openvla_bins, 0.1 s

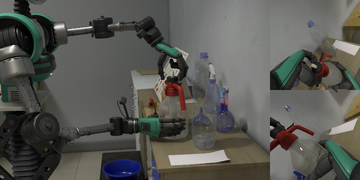R 147 111 1359, 84 -15 52, 54 13 -83, 96, tips 15 -15 121, 21 109 122, 4 108 123, -13 107 122, -28 104 102. L 140 -51 1328, 5 98 20, -94 -3 35, 54, tips 15 -13 124, 23 -81 126, 7 -82 125, -10 -40 66, -21 -39 60. Base. Camera 1331, -5 -98 -21

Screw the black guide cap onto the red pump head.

128 128 128 128 128 128 248 128 128 128 128 128 128 128 128 128 128 128 128 128 128 128 128 128 128 127 90 121 144 128 128 128 128 128 128 128 128 128 128 128 128 128 128 128 128 128 128
